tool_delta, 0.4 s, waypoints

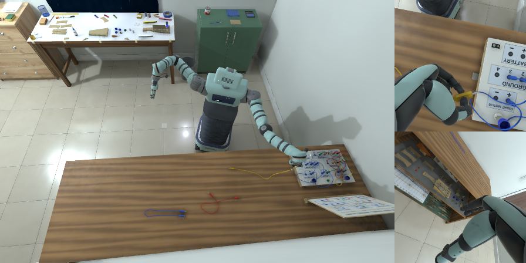R -281 1197 1051, -14 99 5, -22 1 -98, 81, tips 13 -10 103, 18 89 104, 3 90 105. L 769 1237 465, 75 61 -26, 49 -78 -39, 3, tips 14 -26 91, 16 -44 93, 6 -39 52. Base. Camera 1389, 4 86 51, 100 -5 0

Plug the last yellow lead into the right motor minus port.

R500500500 L511522529497504453497t503484492i503515489m500500500 B500500500
